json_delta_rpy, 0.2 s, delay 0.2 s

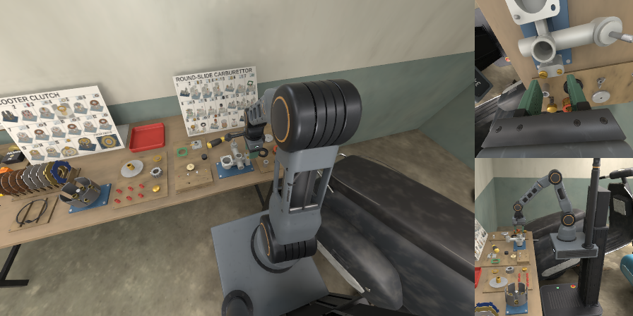R 425 -46 90, 0 0 -100, 100 -4 0, 44. Base. Head -17 54. Camera 11 145 650, 57 -17 -80, -29 -96 0

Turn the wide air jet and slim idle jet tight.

{"arm": {"position": {"x": 0.0, "y": 0.0, "z": -0.6}}}
